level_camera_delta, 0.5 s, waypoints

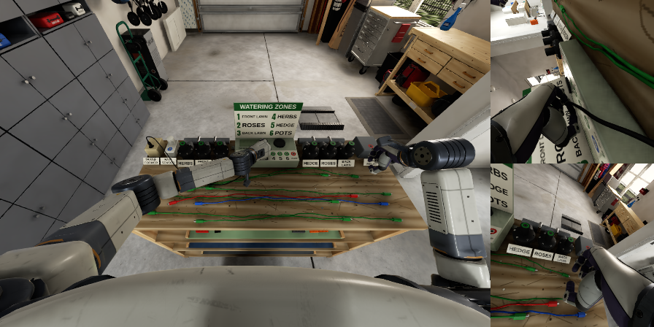R 447 476 349, -10 99 4, 38 1 93, 10, tips 17 29 107, 18 65 108, 6 44 74, -10 40 66, -21 39 59. L 62 571 526, -13 49 86, -99 1 -16, 2, tips 18 -35 107, 18 -59 108, 7 -45 63, -10 -43 56, -22 -42 51. Base. Head 0 53. Camera 1524, 0 80 60, 100 0 0

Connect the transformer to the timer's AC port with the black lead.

R500500500500500500501t500500500i500501500m500500500r500500500l500500500 L481429472475485480499t503472478i507528477m500500500r500499500l500500499
